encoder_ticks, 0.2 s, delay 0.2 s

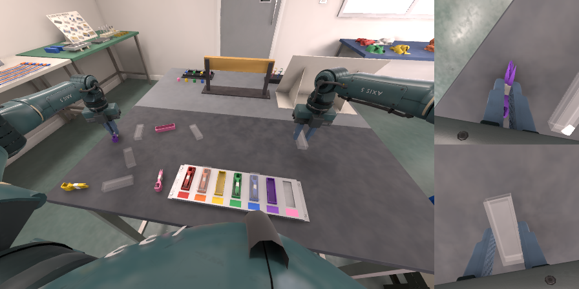R joints 97 25 -110 63 -76 78 32, 587 -191 78, -1 0 -100, 7 -100 0, 30. L joints 73 61 -77 51 -96 84 19, 502 565 27, 0 1 -100, 49 -87 -1, 8. Torso joints 390. Base. Head 13 46. Camera 108 18 469, 68 16 -72, 22 -97 0
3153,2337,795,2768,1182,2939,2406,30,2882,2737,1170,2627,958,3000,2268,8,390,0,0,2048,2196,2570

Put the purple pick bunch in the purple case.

3153,2337,795,2768,1182,2939,2407,21,2920,2759,1161,2675,959,3035,2290,0,390,0,0,2048,2196,2570
